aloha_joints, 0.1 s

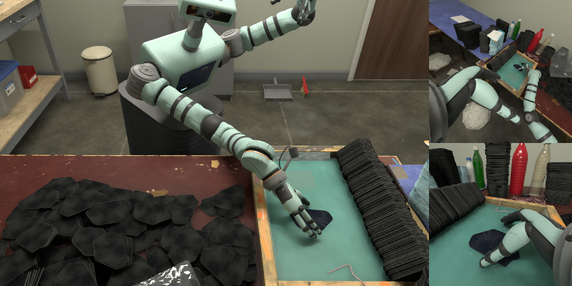R joints 99 0 57 62 -8 -66 50, 875 -226 20, 53 46 -71, 71 -70 8, 81, tips 13 -11 103, 18 89 104, 3 89 105. L joints 134 67 -35 92 -117 122 -118, 509 98 381, -11 -79 -61, -92 -14 36, 81, tips 13 10 103, 18 -89 104, 3 -89 105. Torso joints 38. Camera 1084 -772 679, -56 55 -62, 70 71 0
[2.336, 1.178, -0.606, 1.613, -2.038, 2.138, -2.056, 1.00, 0.013, 0.010, 0.103, 0.018, -0.089, 0.104, 0.003, -0.089, 0.105, 1.720, 0.004, 1.001, 1.084, -0.134, -1.160, 0.876, 1.00, 0.013, -0.011, 0.103, 0.018, 0.089, 0.104, 0.003, 0.089, 0.105, 0.038]

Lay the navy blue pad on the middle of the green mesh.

[2.336, 1.178, -0.606, 1.613, -2.038, 2.138, -2.056, 1.00, 0.013, 0.010, 0.103, 0.018, -0.089, 0.104, 0.003, -0.089, 0.105, 1.738, 0.003, 1.004, 1.096, -0.136, -1.187, 0.884, 1.00, 0.013, -0.010, 0.103, 0.018, 0.089, 0.104, 0.003, 0.090, 0.105, 0.038]
